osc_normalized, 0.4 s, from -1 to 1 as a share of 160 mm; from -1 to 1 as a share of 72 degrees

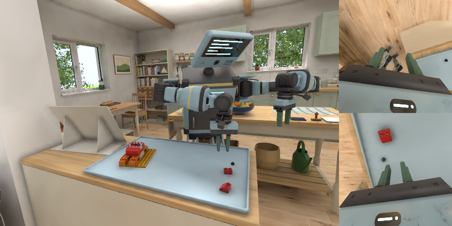R 539 -2 81, -1 -1 -100, -10 -99 1, 27. L 409 320 152, 1 1 -100, 57 -82 -1, 60. Base. Camera 1280 -174 407, -98 -7 -21, -7 100 -5

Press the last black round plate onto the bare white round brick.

[0.041, 0.237, -0.174, 0.001, -0.001, 0.003, 0.50, 0.000, 0.000, 0.000, 0.000, 0.000, 0.000, -0.08, 0.000, 0.000, 0.000]
